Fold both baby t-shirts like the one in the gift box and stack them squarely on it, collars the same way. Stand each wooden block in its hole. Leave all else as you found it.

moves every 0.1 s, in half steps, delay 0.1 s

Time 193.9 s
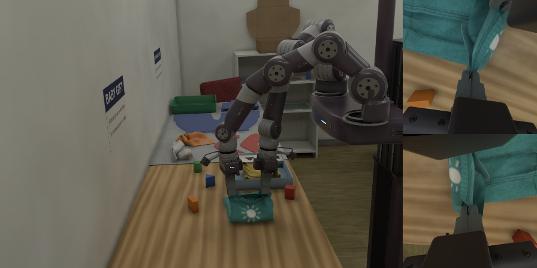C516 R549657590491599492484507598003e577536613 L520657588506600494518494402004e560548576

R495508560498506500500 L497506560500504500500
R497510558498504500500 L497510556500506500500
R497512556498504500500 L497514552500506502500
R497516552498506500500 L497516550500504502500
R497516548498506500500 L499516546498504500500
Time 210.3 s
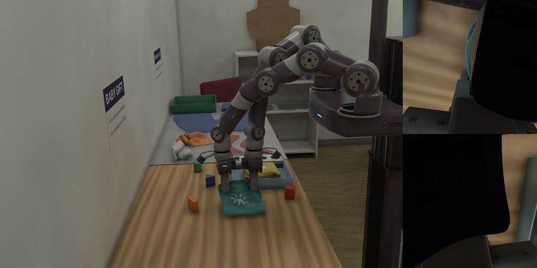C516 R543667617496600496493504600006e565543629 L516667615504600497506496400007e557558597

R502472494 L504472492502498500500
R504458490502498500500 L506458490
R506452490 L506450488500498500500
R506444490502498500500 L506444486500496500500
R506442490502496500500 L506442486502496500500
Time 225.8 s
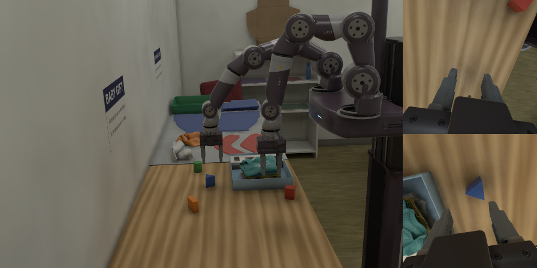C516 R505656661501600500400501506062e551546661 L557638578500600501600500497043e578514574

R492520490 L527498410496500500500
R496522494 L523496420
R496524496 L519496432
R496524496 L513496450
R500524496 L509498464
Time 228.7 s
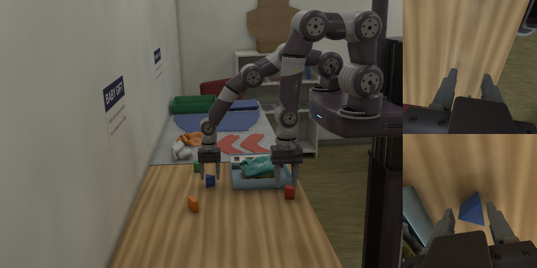C516 R503672659501600500400501506055e549563659 L563638556500600499600500497043e580512559

hold
hold
hold
R502500502500500502494
hold
R502498500500500500500
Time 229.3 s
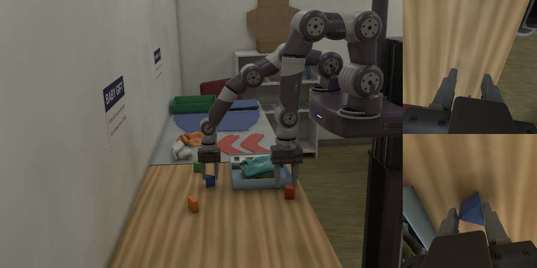C516 R503672659500600500400500506042e549563659 L563638556500600499600500497043e580512559

hold
hold
hold
R502498500500500500496
hold
R502498500500500500496
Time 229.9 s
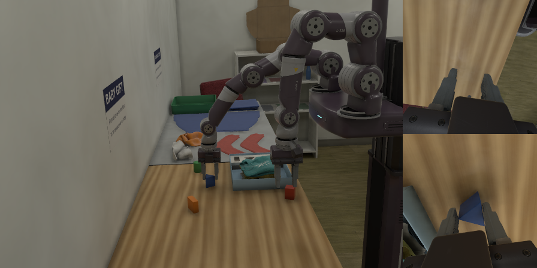C516 R503672659500600500400500506040e549563659 L563638556500600499600500497043e580512559

hold
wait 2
R502484502
R502470502
R500456502
R502450502
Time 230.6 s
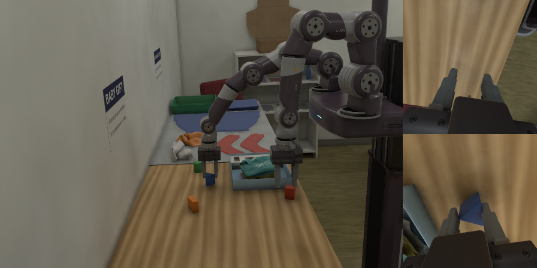C516 R503668659500600500400500506039e549557659 L563638556500600499600500497043e580512559

R502452504
R502458506500502500500
R506466514500516500500
R510472526500530500500
R515476544500536500500
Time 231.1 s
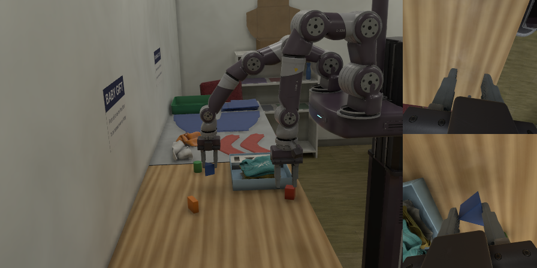C516 R503658661500600501401500514039e550548661 L563638556500600499600500497043e580512559

R521476560500536500500
R529478570498536498500
R533480577500538498500
R537484579500538500500
R539486577500538500500
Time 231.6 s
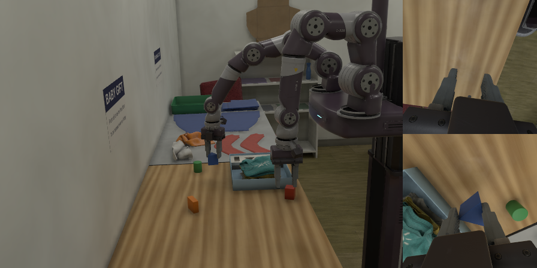C516 R510652679500600500412500547039e554540673 L563638556500600499600500497043e580512559

R539490567500538498500
R539494557502538498500
R541496547502538500500
R547498539500536500500
R551498537500536500500
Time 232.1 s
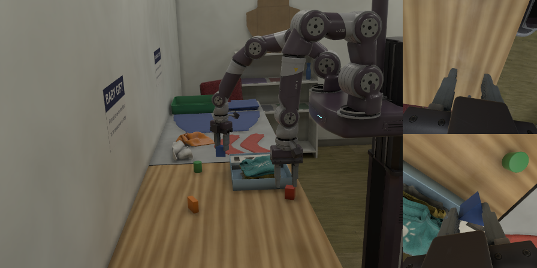C516 R520651694500600500433500574039e559536683 L563638556500600499600500497043e580512559

R557500535500536500500
R561502533500538498500
R563504531500538498500
R562504529502536498500
R560504525502536500500
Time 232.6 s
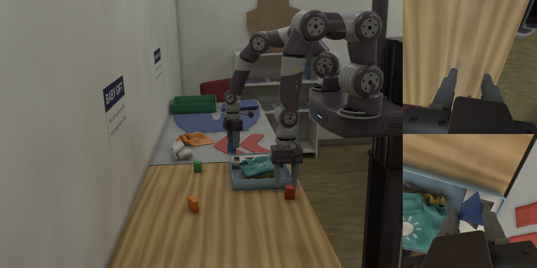C516 R535652703500600499463501593039e565532690 L563638556500600499600500497043e580512559

R556504521500538500500
R550504517500538500500
R538504513500536500500
R528506508500534498500
R518510504500522498500
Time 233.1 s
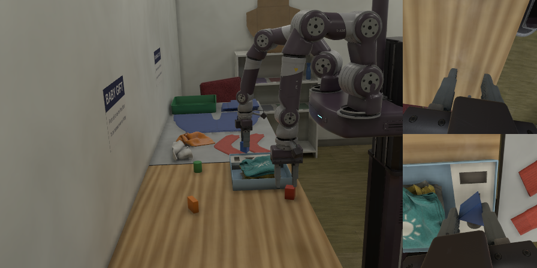C516 R547653708500600500496500600039e570531695 L563638556500600499600500497043e579512559

R514516500500508500500
R510520500
R508520500
R506518500
R506516500
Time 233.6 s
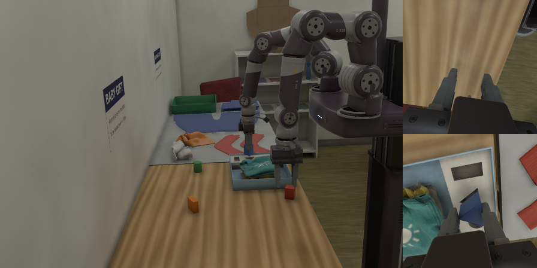C516 R550658709500600499503501600039e569535696 L563638556500600499600500497043e580512559

hold
R504502498
hold
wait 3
R500500500
R500502500
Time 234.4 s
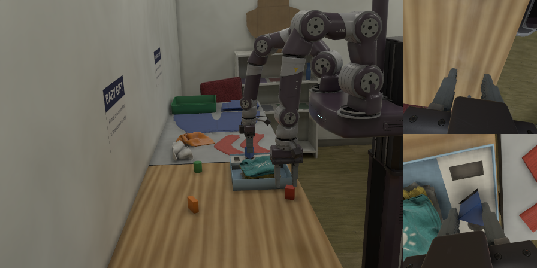C516 R550660709500600500502500600039e569537697 L563638556500600499600500497043e580512559

R500504498
R500506498
R500506498
R502508498
R502508500
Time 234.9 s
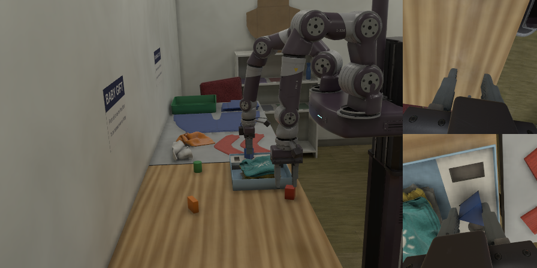C516 R550662709500600500502500600039e569538697 L563637556500600499600500497043e580512559

R502510500 L502500500
R500508500
R502508498
R502508498
R502506500
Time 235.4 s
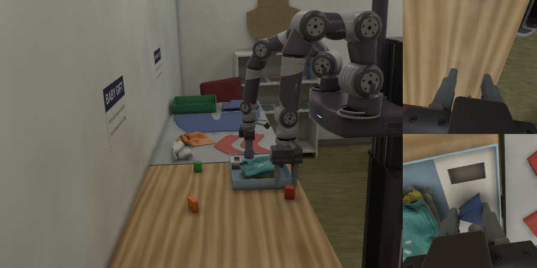C516 R550665709500600500502500600039e568541697 L563638556500600499600500497043e579512560

R502504500
R502506500
hold
hold
R502502500500500500515
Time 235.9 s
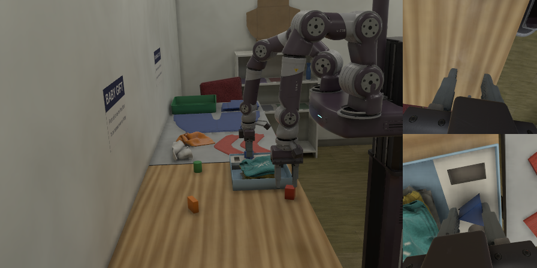C516 R550665709500600500502500600039e568542697 L563638556500600499600500497043e579512560

R502500500500500500509
R502498500
R502496498500500500506
R504496498
R502496498
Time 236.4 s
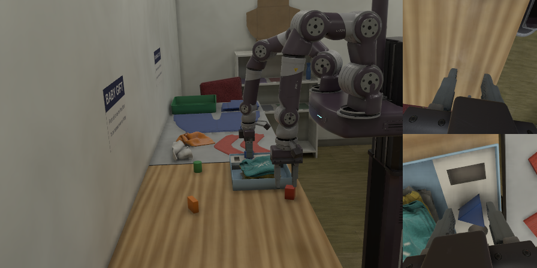C516 R550666709501600500502500600054e568542697 L563638556500600499600500497043e580512560

hold
R502496500
R502488500
R500480498
R500468498
R500462500
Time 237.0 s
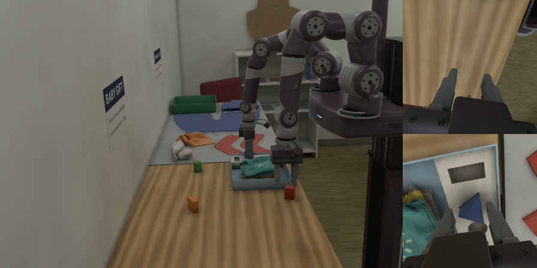C516 R550663709501600500502500600054e569538696 L563638556500600499600500497043e579512560

R500464500
R500470498
R500482498
hold
R502498500
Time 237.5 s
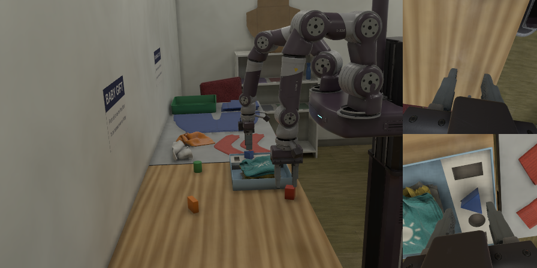C516 R550656708501600500502500600054e570533696 L563638556500600499600500497043e579512560

hold
R498496500500502502503
R482488498500504502500
R464480497502506502500
R444474495502508502500
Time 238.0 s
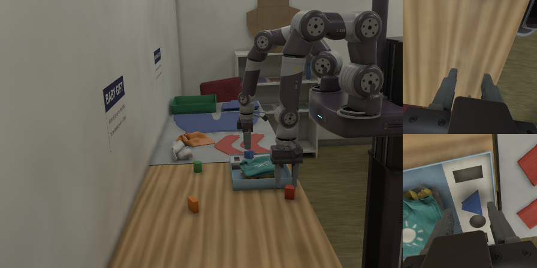C516 R546654708500600500505500600057e569532694 L563638556500600499600500497043e579512560

R432470493500510504500
R428470493500510504500
R428474493500510504503
R426480491500508504500
R426486489500508504500
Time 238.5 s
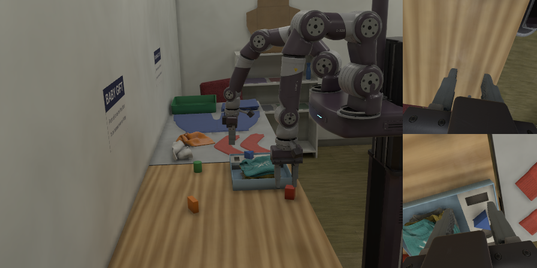C516 R526647707497600501514500599060e563532690 L563638556500600499600500497043e580512560

R422488487500508504500
R420488485500508504500
R420490485500508502500
R420490485500508502500
R424492485500508504500
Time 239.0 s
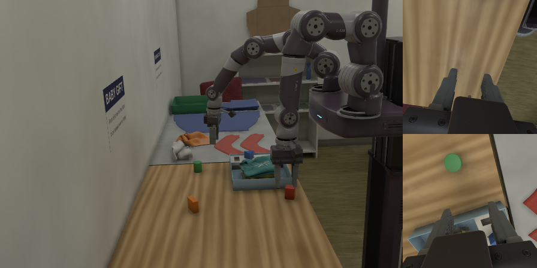C516 R505645703496600501521499598060e555540685 L563638556500600499600500497043e580512560

R432492487500510504500
R446494489500510504500
R458494493500508504500
R478496494
R492498498
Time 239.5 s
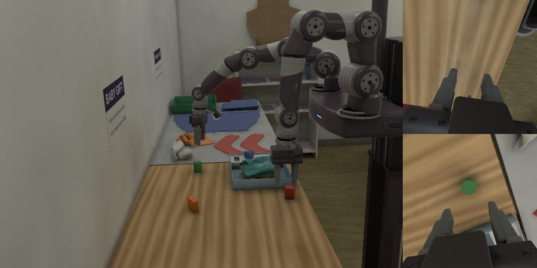C516 R491644701494600502528500596060e550548683 L563638556500600499600500497043e580512559

hold
hold
hold
R502506500e504516500 L502508500
R502522500 L502524500
R504540498e502546500 L502540498e492540498
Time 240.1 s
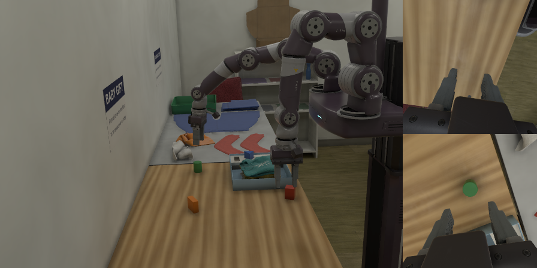C516 R491646701494600502528500596060e551552683 L563639556500600499600500497043e579515560

R500550500e500552500 L500550498e492550498
R502556498e500558500 L502556500e498556500
R502546500e500550500 L502548500e500550500
R504542500e502546500 L504542500e500544500
R504534500e500540500 L504534500e502536500
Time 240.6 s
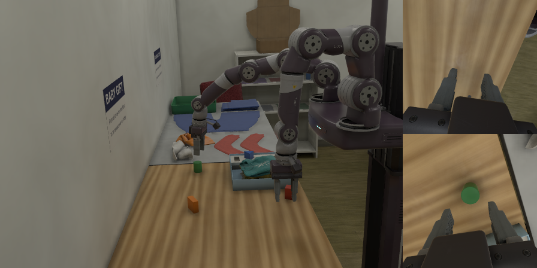C516 R491659701494600502528500596060e551565683 L563653556500600499600500497043e578528559

R502520498e500526500 L502520500e508526502
Le506512500
hold
R502496500
hold
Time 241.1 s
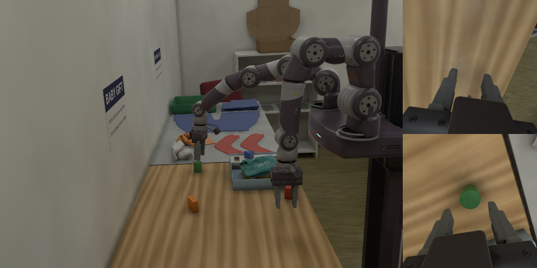C516 R491663701494600502528500596060e551568683 L563656556500600499600500497043e580531560

hold
R498506502
R494514504500500500497
R490518504
R490520504500500502497
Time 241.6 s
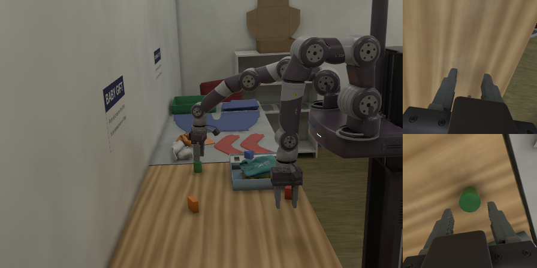C516 R490665702494600502528500596057e550572683 L563656556500600499600500497043e580531560

R494520502
R498520500
R500520500
R502522500500500500496
R502516500
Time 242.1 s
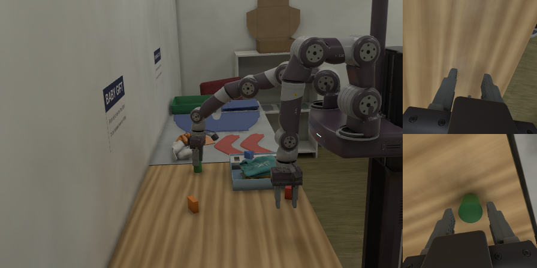C516 R489671702494600502528500596051e550579683 L563656556500600499600500497043e580531560

R500510498e496506500
hold
hold
R502496500
R504498500500500500496
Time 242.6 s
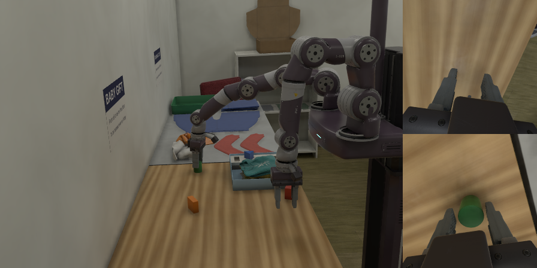C516 R488673702494600502528500596051e549580684 L563656556500600499600500497043e580531560

R502498500
hold
hold
hold
R502498500500500500496
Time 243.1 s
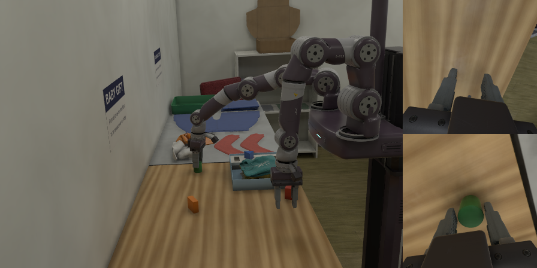C516 R488673702494600502528500596047e549580684 L563656556500600499600500497043e580531560

hold
R502498500500500502496
hold
R504498498500500500496
hold
